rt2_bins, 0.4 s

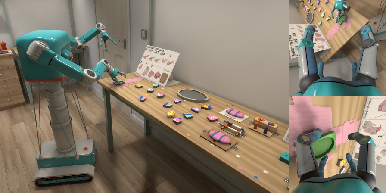R 520 91 44, 65 34 -68, 75 -38 54, 83, tips 0 -56 123, 41 0 123, 0 41 123, -51 0 123. L 420 402 272, 32 -70 -64, -90 -43 1, 126, tips 0 73 123, 73 0 123, 0 -73 123, -73 0 123. Base. Camera 492 -1494 615, 13 90 -42, 99 -14 1

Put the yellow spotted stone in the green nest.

0 123 123 153 127 130 130 72 128 133 128 130 128 128 128 130 128 129 128 128 128 128 128 128 128 128 0 128 128 128 128 128 128 128 128 128 128 128 128 128 128 128
